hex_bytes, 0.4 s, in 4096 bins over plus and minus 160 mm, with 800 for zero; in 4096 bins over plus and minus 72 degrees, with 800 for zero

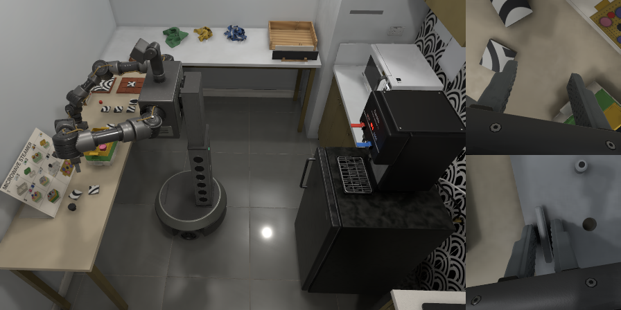R -969 1494 1419, 1 92 -39, -100 0 -2, 18. L -850 1372 1107, -15 99 -7, -44 0 90, 57. Base. Camera 1522, 0 76 65, 100 0 0

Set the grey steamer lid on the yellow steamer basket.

80E8027DF800800800FFF80E7ED8068028007F27C8800800800
